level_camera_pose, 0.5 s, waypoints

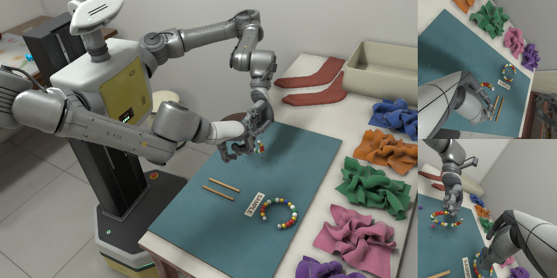R 19 612 638, 26 97 2, 93 -25 27, 9, tips 17 33 122, 18 69 124, 7 47 80, -11 43 71. L 48 650 778, -67 26 -70, -55 -81 21, 1, tips 17 -39 134, 17 -63 135, 7 -49 68, -11 -47 60. Camera 786, -7 65 76, 99 11 0
R505653409526597502593475527009t500500500i500500500m500500500r500500500 L512662445433526430445419521001t500500500i500500500m500500500r500500500

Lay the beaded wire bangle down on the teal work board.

R482648374506600501593494536009t500499500r500501500 L489666415425553461438424517000t507485495i503517493
